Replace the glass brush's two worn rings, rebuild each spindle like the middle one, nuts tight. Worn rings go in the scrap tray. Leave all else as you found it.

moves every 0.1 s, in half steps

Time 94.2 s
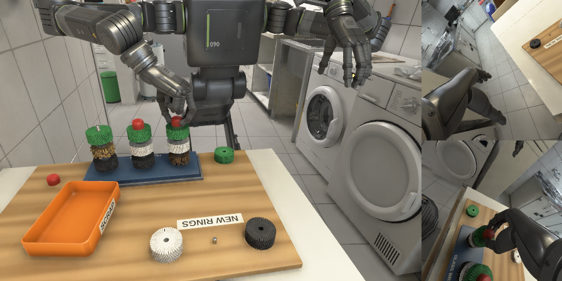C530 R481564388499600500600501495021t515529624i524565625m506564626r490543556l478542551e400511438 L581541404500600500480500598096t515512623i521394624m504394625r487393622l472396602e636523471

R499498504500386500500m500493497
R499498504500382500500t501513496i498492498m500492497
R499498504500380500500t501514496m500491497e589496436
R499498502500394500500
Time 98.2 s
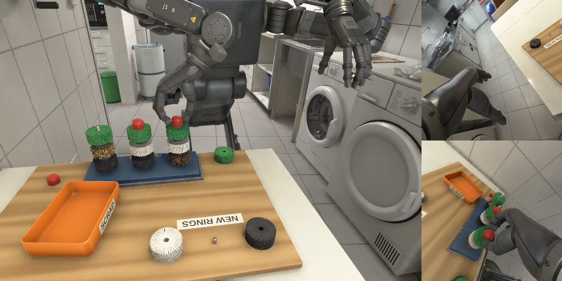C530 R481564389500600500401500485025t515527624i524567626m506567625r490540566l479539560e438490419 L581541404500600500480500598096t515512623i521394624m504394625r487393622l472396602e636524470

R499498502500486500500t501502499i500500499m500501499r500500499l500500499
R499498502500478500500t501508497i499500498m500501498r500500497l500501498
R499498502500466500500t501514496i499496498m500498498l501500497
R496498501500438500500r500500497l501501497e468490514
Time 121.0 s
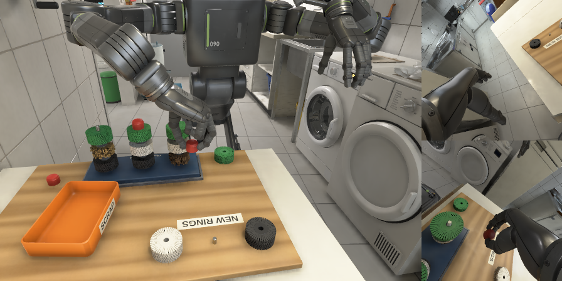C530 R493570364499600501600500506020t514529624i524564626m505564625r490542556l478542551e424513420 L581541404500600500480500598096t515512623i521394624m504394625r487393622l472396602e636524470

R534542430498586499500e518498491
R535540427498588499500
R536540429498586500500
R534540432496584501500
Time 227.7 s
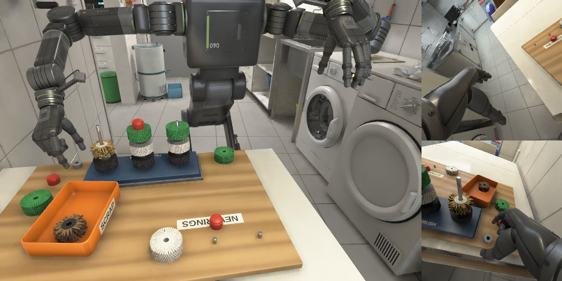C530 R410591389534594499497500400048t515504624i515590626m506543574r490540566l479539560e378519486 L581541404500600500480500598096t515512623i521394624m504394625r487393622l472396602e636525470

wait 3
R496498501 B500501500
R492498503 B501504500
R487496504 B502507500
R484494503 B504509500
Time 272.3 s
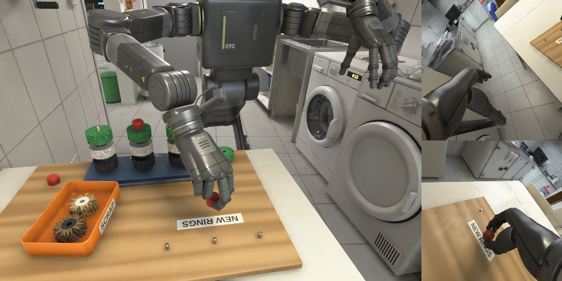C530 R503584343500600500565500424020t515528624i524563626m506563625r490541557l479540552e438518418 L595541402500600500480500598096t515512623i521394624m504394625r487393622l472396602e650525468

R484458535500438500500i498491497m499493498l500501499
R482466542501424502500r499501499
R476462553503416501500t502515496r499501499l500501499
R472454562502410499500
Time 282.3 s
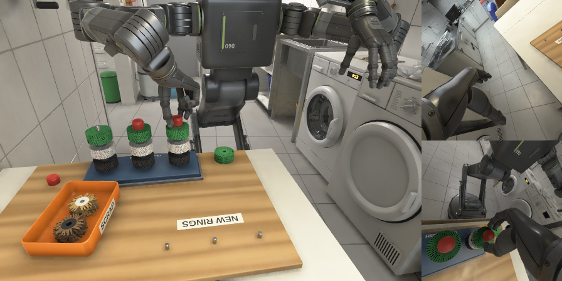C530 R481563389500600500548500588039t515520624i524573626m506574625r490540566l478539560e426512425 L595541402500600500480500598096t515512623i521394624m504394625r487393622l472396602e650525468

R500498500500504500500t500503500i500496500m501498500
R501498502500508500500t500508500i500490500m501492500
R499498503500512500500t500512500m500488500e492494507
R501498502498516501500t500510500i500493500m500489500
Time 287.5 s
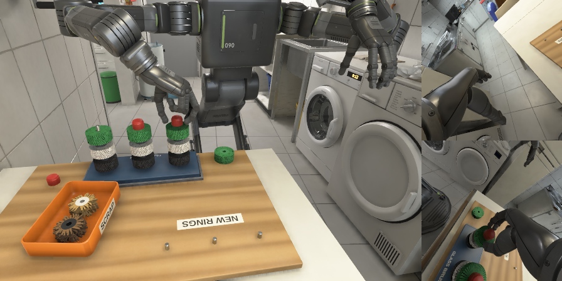C530 R481564389499600500599501516038t515520625i524573626m506573625r490540566l479539559e410511440 L595541402500600500480500598096t515512623i521394624m504394625r487393622l472396602e649525468

R503498501500378500500
R503498501500376500500e583494426
R503496501500398500500
R501494502499446503500
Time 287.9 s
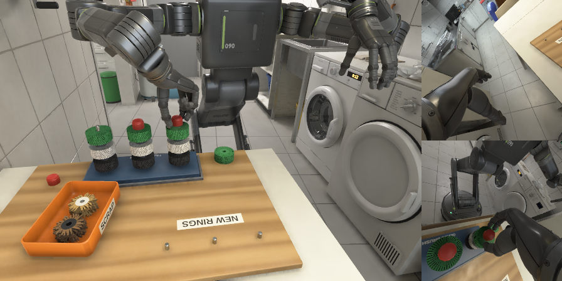C530 R481564388501600501554499584038t515520625i524573626m506573625r490540566l479539559e425512426 L595541402500600500480500598096t515512623i521394624m504394625r487393622l472396602e649525468

hold
hold
hold
hold
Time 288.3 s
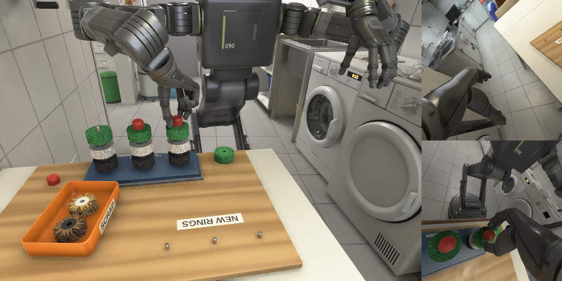C530 R481563389500600500548500588038t515520625i524573626m506573625r490540566l479539559e426511425 L595541402500600500480500598096t515512623i521394624m504394625r487393622l472396602e649525468

hold
hold
R501500502
hold
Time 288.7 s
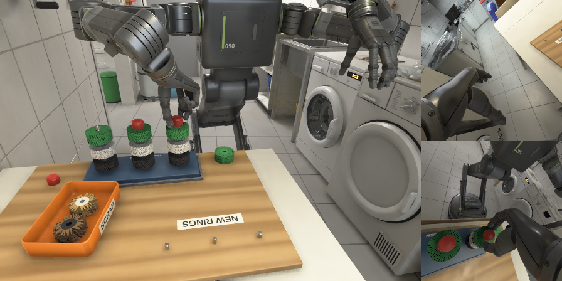C530 R481564388500600500548500587038t515520625i524573626m506573625r490540566l479539559e426511425 L595541402500600500480500598096t515512623i521394624m504394625r487393622l472396602e649525468

R501498502
hold
Rt500503500i500496500m500498500
R501498502500504500500t500509500i500491500m500492500
R501498502500508500500t500512500i500488500m500488500
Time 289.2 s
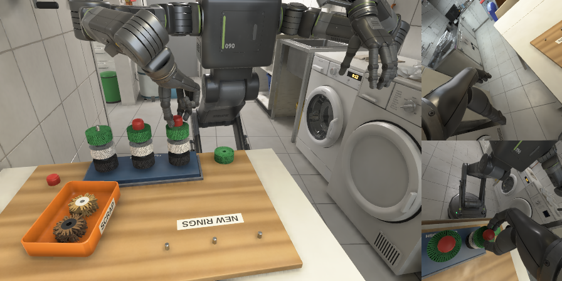C530 R481564388499600500549500587031t515524625i524569626m506570625r490540566l479539559e426511425 L595541402500600500480500598096t515512623i521394624m504394625r487393622l472396602e649525468

R499498503500510500500t500504499i500497499m500499499
R499498503500514500500t501507498i499497499m500499499r500500499l500501499
R501498502500522500500t502513496i499494498m500497498r500500497l501500497e484496514
R501498502500536500500t502516496i499492498m500494498
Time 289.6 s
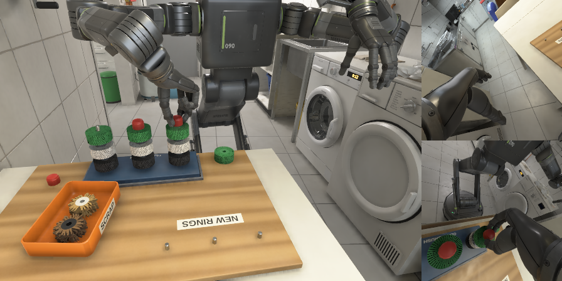C530 R481564388499600500561500579022t514529624i524565625m506565624r490540564l479539557e424511426 L595541402500600500480500598096t515512623i521394624m504394625r487393622l472396602e649525468

R501498502500566500500t502512497i499494498m500496499r500500497l501501497
R501498504497596499500t503510497r500500497l501500497e432502561
R499496504497614499500r500500497l500500498
R501496502499616498500r500500497l500500498e434492575
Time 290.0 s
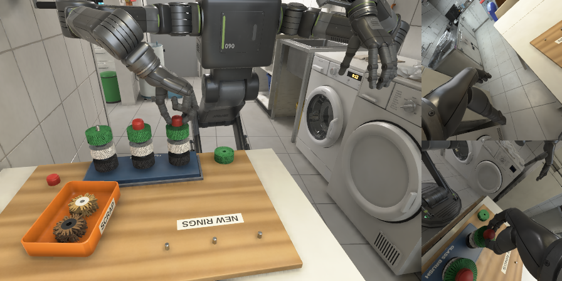C530 R481564388499600500598501521021t514529624i524565625m506565625r490540561l479539554e412511438 L595541402500600500480500598096t515512623i521394624m504394625r487393622l472396602e649525468

R501496502499608498500t503512498i499494499m500496499r500500497l500500498
R503496501499598498500t503513496i499493498m500495498l500501498
R503498501500590500500t502510498i499494499m500496499r500501498
R503498501500586500500l500501499
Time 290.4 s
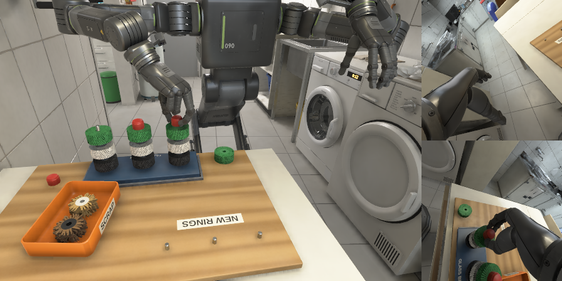C530 R481564388499600500592501460021t514529624i524564625m506565624r490540558l479540552e403510450 L595541402500600500480500598096t515512623i521394624m504394625r487393622l472396602e649525468

R503496501500584500500t502512497i499494498l500501499
R503498501499582498500t503514496i499493498m500495498r499501499
R501498502500584500500t503515496i498493498m500494498l500501499
R500498500500586500500t504515496r499501499
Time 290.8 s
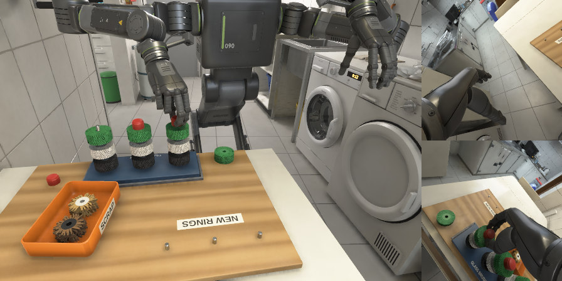C530 R481564389500600500553500415020t514529624i524564625m506565625r490541557l478541551e402510452 L595541402500600500480500598096t515512623i521394624m504394625r487393622l472396602e649525468

R502498499500590500500i498492498r500501499
R502498499500600500500r500502499
R502498499501608502500e564480419
R502498499501616502500
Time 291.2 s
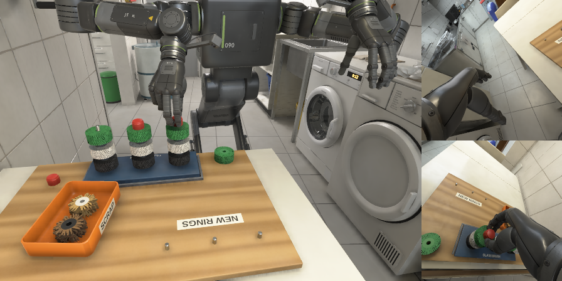C530 R481564389501600500476501403020t514529624i524564625m506565625r490543556l478542551e410508440 L595541402500600500480500598096t515512623i521394624m504394625r487393622l472396602e649525468

R500498500501620502500e590484411
R500498500501618502500e596476421
R500498500501618504500e600446434
R501498502503620503500e602420451 Le500498500
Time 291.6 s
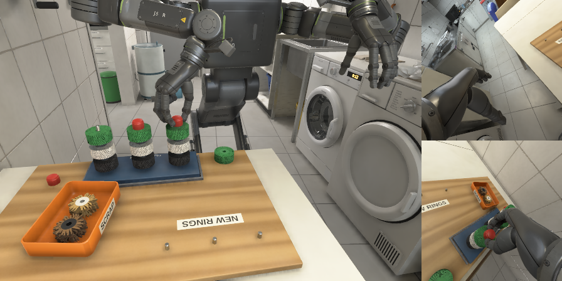C530 R481564388501600499416501446020t514529624i524564625m506564625r490543556l478542551e428502425 L595541402500600500480500598096t515512623i521394624m504394625r487393622l472396602e649525468

R499496503501598502500e581432471
R498496501501554502500
hold
hold
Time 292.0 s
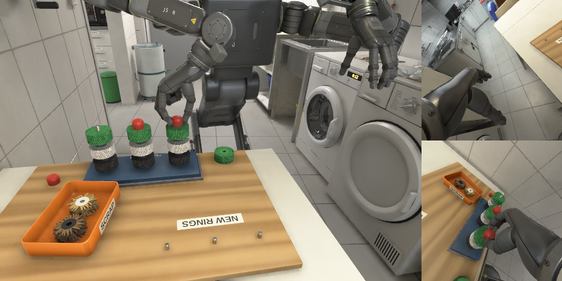C530 R481564388500600499401500487020t514529624i524564625m506565625r490543556l478542551e438493421 L595541402500600500480500598096t515512623i521394624m504394625r487393622l472396602e649525468

hold
R501496502502494499500t502508498i499496499m500497499
R499496503500482500500t500501500i500499500m500499500e497492505
R498498501500442500500t500499500i500501500m500501500
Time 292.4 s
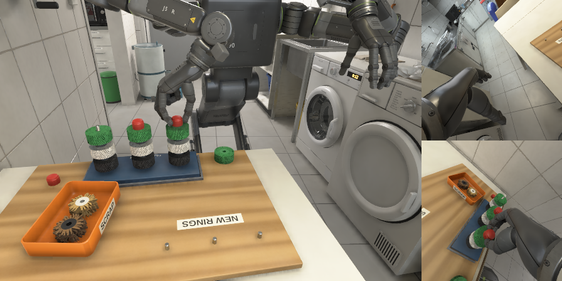C530 R481564388500600500402500482022t514528624i524565626m506565625r490543556l478542551e438492421 L595541402500600500480500598096t515512623i521394624m504394625r487393622l472396602e649525468

R498498501500402500500t500499500i500501500m500502500e444490536
R499496503500382500500t500499500i500502500m500502500
R497498505500378500500t499498500i500503500m500503500
R499500503500378500500t500493500i500508500m500507500r500499502l500499501e403524575
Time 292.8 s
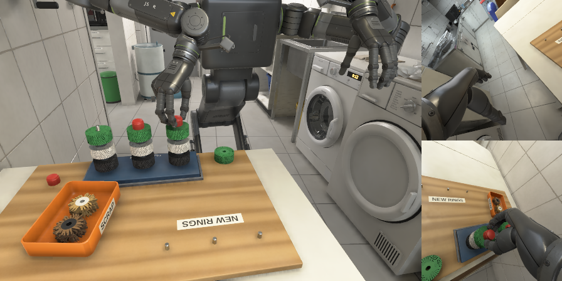C530 R481564388500600500453500412028t514525625i524567626m506568625r490543556l478542551e423493431 L595541402500600500480500598096t515512623i521394624m504394625r487393622l472396602e649526467

R499500503500378500500m500505500r500498506l501498506
R499498503500388500500t501496500m500504500r500499504l500499504
R499498503500402500500m500501500r500497504l500499503e442536566
R500498500500410500500r500498504l500500502
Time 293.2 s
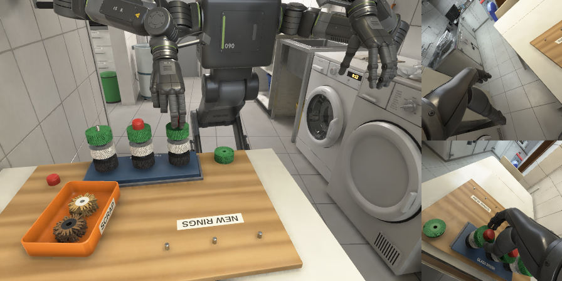C530 R481564389499600501528501404038t515520625i524574626m506573625r490540562l478540555e406500447 L595541402500600500480500598096t515512623i521394624m504394625r487393622l472396602e649525468

R500498500499416498500
R500498500499424498500
R500498500499426498500r500500502l501500502
R500498500500426500500e498524494
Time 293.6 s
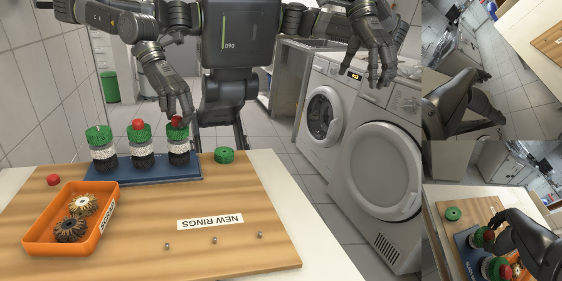C530 R481564388500600500575500434039t515520625i524574626m506573625r490539565l479540558e403503452 L595541402500600500480500598096t515512623i521394624m504394625r487393622l472396602e649525468

R500498500500426500500r500501501
R499500503500424500500r500501501l500500501e509530478 Le500502500
R501498502498414501500e521536463
R501500504500402500500l500499501e535538446
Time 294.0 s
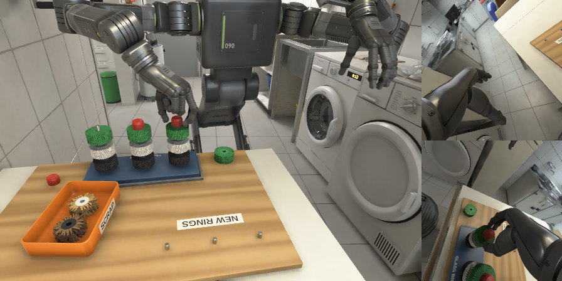C530 R481564388499600500599501487039t515520625i524574626m506573625r490540566l478540559e405510447 L595541402500600500480500598096t515512623i521394624m504394625r487393622l472396602e649526468

R503498503500392500500
R503498501500384500500
R503496501500378500500
R503496503500374500500e586492423
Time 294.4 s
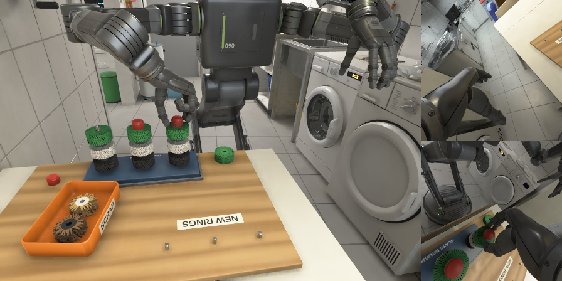C530 R481564388500600500582500557039t515520625i524574626m506573625r490540566l478539560e417514432 L595541402500600500480500598096t515512623i521394624m504394625r487393622l472396602e649525468

R501496504500398500500
R501496502501446502500
hold
hold
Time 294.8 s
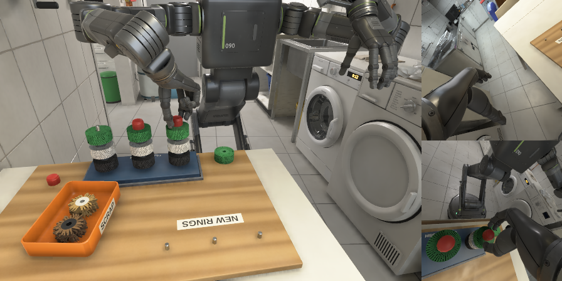C530 R482564389500600501548499588039t515520625i524574626m506573625r490540566l478539560e427513425 L595541402500600500480500598096t515512623i521394624m504394625r487393622l472396602e649525468

hold
R498498501498500501500
Rt500503500i500496500m500498500
R501498502498504501500t500508500i500491500m500492500
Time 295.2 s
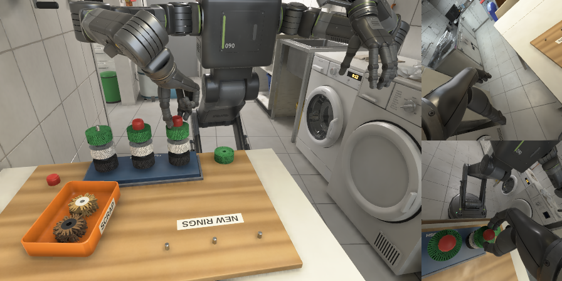C530 R481564388500600500548500588035t515522625i524572626m506572625r490540566l478539560e427512425 L595541402500600500480500598096t515512623i521394624m504394625r487393622l472396602e649525468

R501498502500508500500t500512500i500487500m500488500
R499498503500512500500t500503499i500498499m500499499e493494504
R501498502500514500500t500507498i499496498m500498499r500500498l500500499
R501498502500522500500t502512497i499494498m500496498r500500497l501500497
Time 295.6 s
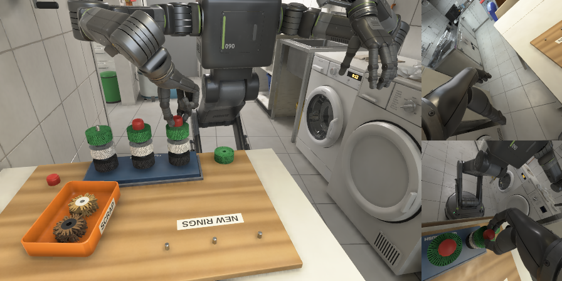C530 R481564388500600500556500583023t515528624i524565625m506566625r490540565l478539559e425512426 L595541402500600500480500598096t515512623i521394624m504394625r487393622l472396602e649526468

R501498502500536500500t502515496i499492498m500494498
R499498503498566501500i499492498r500500497l501501497
R499498504498596501500t502510497i499493498m500496499r500500497l501501497e435498558
R499496503499614498500r500500497
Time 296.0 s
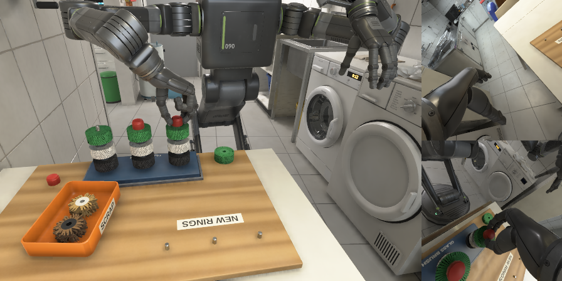C530 R481564388499600500591501542021t514529624i524565625m506565624r490540561l479540555e416512433 L595541402500600500480500598096t515512623i521394624m504394625r487393622l472396602e649526467

R501498502499616498500t502512497r500500497l500500498
R501498502499610498500t503513497i499492498m500495498r500500497l500500498e444494572
R501496502497598499500t503515496i498491498m500494498l500500498 Le503494503
R501498502498590501500r500501498l500501498
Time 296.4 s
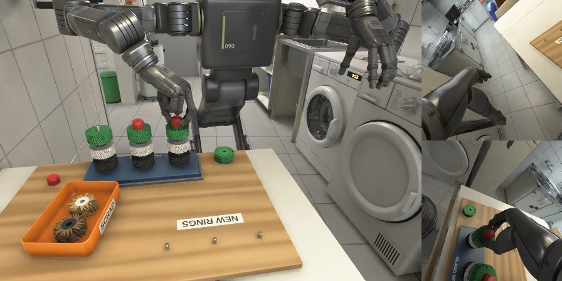C530 R481564388499600500595500468021t515529624i524565625m507565625r490540558l479540553e404511448 L595541402500600500480500598096t515512623i521394624m504394625r487393622l472396602e649525468

R501498502500586500500t503513497i498492498m499495498
R501498502499584498500t503514496r500501498
R503498501499582498500t503515496i499491497m500494498r499501499l500501499
R503498501500584500500t502513497i499492498m500495499
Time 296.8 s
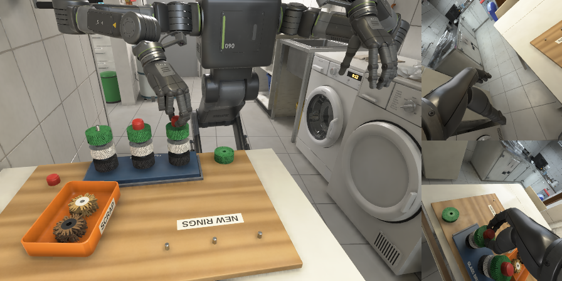C530 R481564389500600500559500419021t515529624i524565625m506564624r490541557l478541551e401511452 L595541402500600500480500598096t515512623i521394624m504394625r487393622l472396602e650525468

R503498501500586500500t503515496i499491498m500494498r500501499
R503498501500590500500r500502499
R503498501500600500500
R502498499501608502500
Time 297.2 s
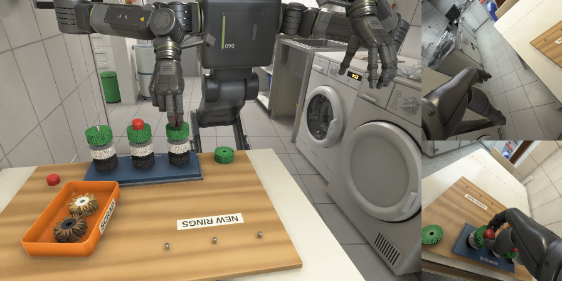C530 R481564389501600500496500400021t515529624i524565626m506564625r490543556l478542551e406510445 L595541402500600500480500598096t515512623i521394624m504394625r487393622l472396602e650525468

R502498499501616502500e581484407
R502498499501618502500
R503498501501620502500e596468421
R503498501501620502500e598440435
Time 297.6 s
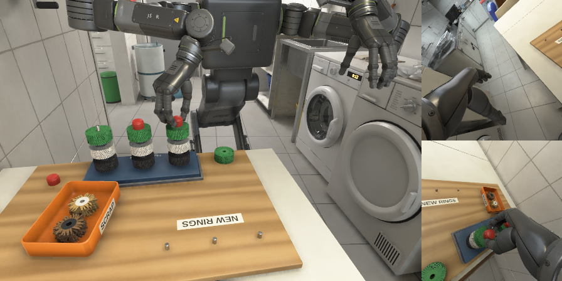C530 R481564389501600500422501437021t514529624i524564626m506564625r490543556l478542551e423506428 L595541402500600500480500598096t515512623i521394624m504394625r487393622l472396602e650525467

R501498502501618502500e600416453 Le501500502
R500496500501598502500e580424473
R500496500501554502500
R498498501503518501500
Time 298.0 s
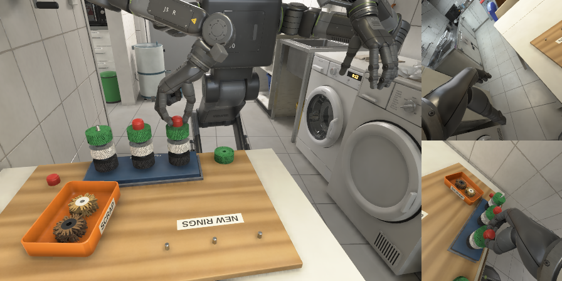C530 R481564388499600499401499487020t514529624i524564626m506564625r490543556l478542551e439493421 L595541402500600500480500598096t515512623i521394624m504394625r487393622l472396602e650525468

hold
hold
R498496501500494500500t502509498i499496499m500497499
R498496501500482500500t500501500i500499500m500499500
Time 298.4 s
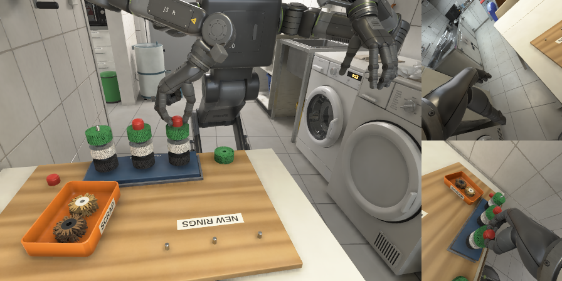C530 R481564388500600500401499486021t515529624i524564626m506564625r490543556l478542551e439493421 L595541402500600500480500598096t515512623i521394624m504394625r487393622l472396602e650525468

R498498501500442500500t500499500i500501500m500501500e472490518
R498498501502402499500t500499500i500502500m500502500
R499498503502382499500t500498500i500503500m500502500e420500550
R499498504500376500500t500498500i500503500m500503500
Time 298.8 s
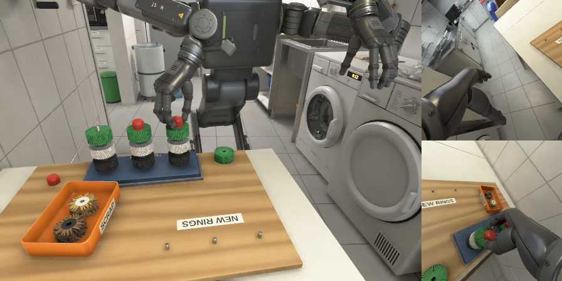C530 R481564388500600500434500425026t515525625i524567626m506567625r490543556l478542551e428492427 L595541402500600500480500598096t515512623i521394624m504394625r487393622l472396602e650525468

R499498504500376500500t500493499i500508499m500507500r500499502l500499501e398520579
R499498503500378500500t500495499r500498506l501498505
R499498503500390500500t500496500i500505500r500499504l500499504
R499498503499400498500t500499500r500497504l500499503e441534569
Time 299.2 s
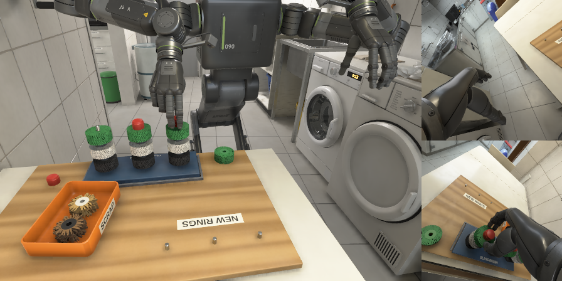C530 R481564389499600501512501401039t515520624i524574625m506573625r490542560l478540555e409498444 L595541402500600500480500598096t515512623i521394624m504394625r487393622l472396602e650525467

R501498502499410498500r500498504l500500502
R500496500499418498500
R500500500500424500500l501500502
R500498500499424498500r500500502e492520509
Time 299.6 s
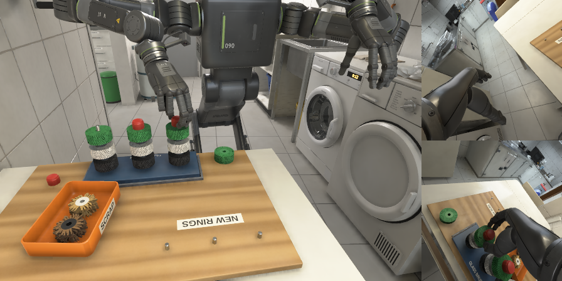C530 R481564389499600500566501425038t515520624i524574626m506573625r490539564l479540557e403502452 L595541402500600500480500598096t515512623i521394624m504394625r487393622l472396602e650525468

R500498500499424498500l500500502e497528497
R500496500500426500500r500501501l500500502e502532487 Le500498500
R501498502500424500500r500501501e511532477
R501498502500416500500e521536463
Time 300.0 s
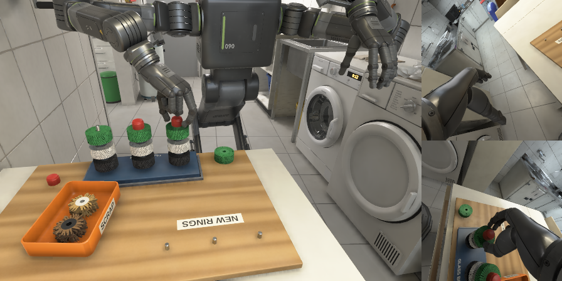C530 R481564388500600500595501470038t515520624i524574626m506573625r490540566l478540559e404508449 L595541402500600500480500598096t515512623i521394624m504394625r487393622l472396602e650525468

R501498502500402500500
R503496501500392500500
R503498501498382501500
R503498503500378500500
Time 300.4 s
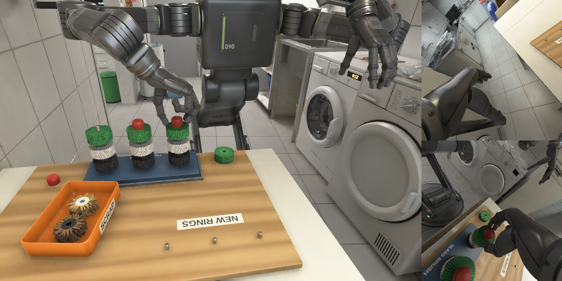C530 R481564388500600500588500547038t515520624i524574626m506573625r490540566l478540559e413512436 L595541402500600500480500598096t515512623i521394624m504394625r487393622l472396602e650525468

R501498504500376500500e586494423
R501496502500400500500
R501496502498444501500
hold
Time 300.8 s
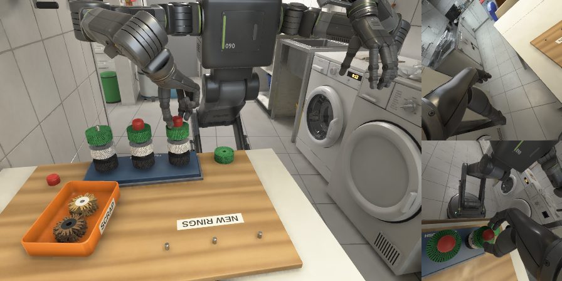C530 R481564388501600500548500588038t515520624i524574626m506573625r490540566l478540559e426512425 L595541402500600500480500598096t515512623i521394624m504394625r487393622l472396602e650525468

hold
hold
hold
R500498500501504502500t500501501i500497500m500499501
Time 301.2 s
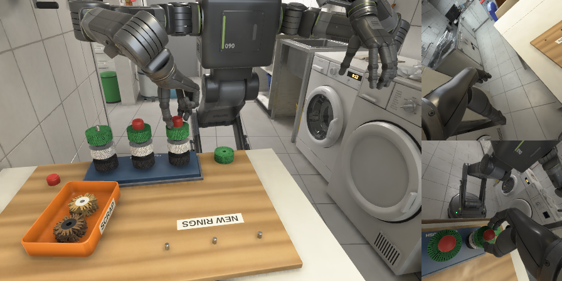C530 R481564388500600500548500588038t515520624i524574626m506573625r490540566l478540559e426512425 L595541402500600500480500598096t515512623i521394624m504394625r487393622l472396602e650525468

R501498502501508502500t500507501i500491500m500493501
R501498502500512500500t500511500i500487500m500488500
R499496503500516500500t500507500i500497500m500494500
R499496503500524500500t500506499i499497499m500497499r500500499
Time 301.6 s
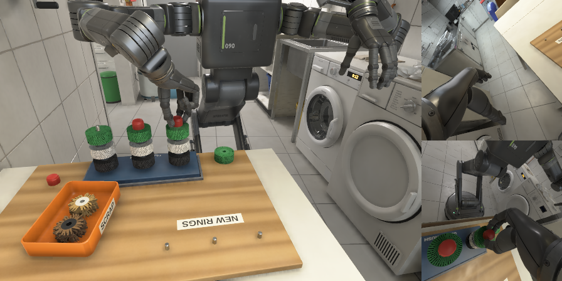C530 R481564388500600500557500582024t515527625i524565626m506565626r490540566l478540559e425512426 L595541402500600500480500598096t515512623i521394624m504394625r487393622l472396602e650525468

R501498502498538501500t501511497i499495498m500496498r500500497l501500498e475494519
R501498502498570501500
R501498502498600501500t502510497m500496498r500500497l501500497
R499498503499614498500t502511497i499493498m500495498r500500497e426498576
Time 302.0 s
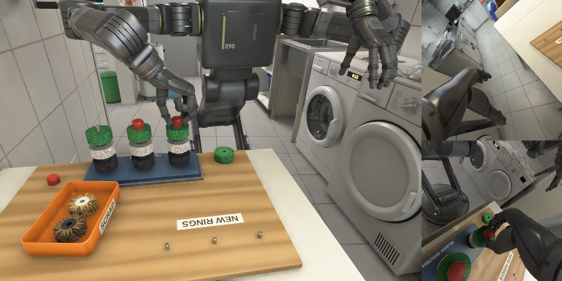C530 R481564388499600500587501549021t514529624i524565625m506564625r490540563l479540557e416512434 L595541402500600500480500598096t515512623i521394624m504394625r487393622l472396602e650525468

R499498503499616498500r500500497l500500498
R501496502499608498500t503512497i498492498m500494498r500500497l500500498
R501496502499598498500t503514496m500493498r500500497l500500498
R501498502497590499500t503515496i498491498l500501498
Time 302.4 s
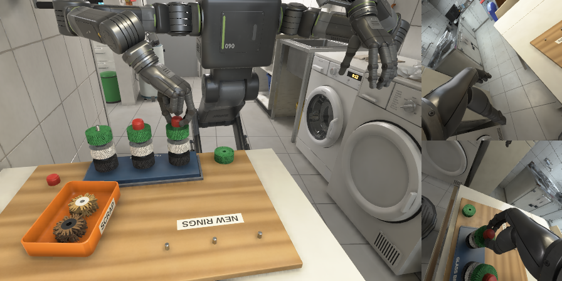C530 R481564388500600500594500465020t514529624i524564625m506564625r490540559l479540554e404511448 L595541402500600500480500598096t515512623i521394624m504394625r487393622l472396602e650525468

R501498502498586501500r500501497l500501498
R503496501500582500500l500501498e491490516
R503498501500582500500l500501498
R501498502500584500500r499501499
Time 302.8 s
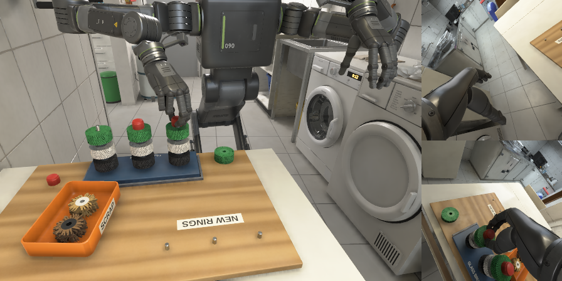C530 R481564389499600500558500419020t514529624i524564626m506564625r490541557l478541551e402510452 L595541402500600500480500598096t515512623i521394624m504394625r487393622l472396602e650525468

R501498502500586500500
R500498500500592500500
R500498500500600500500r500502499
R500498500500608500500
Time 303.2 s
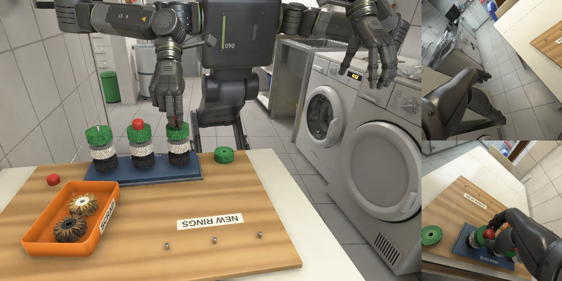C530 R481564389500600500494500400020t514529624i524564626m506564625r490542556l478542551e407509444 L595541402500600500480500598096t515512623i521394624m504394625r487393622l472396602e650525468

R502498499500614500500e578482412
R500498500501620502500
R500498500501620502500e594480422
R501498502501620502500t504516495e599448437
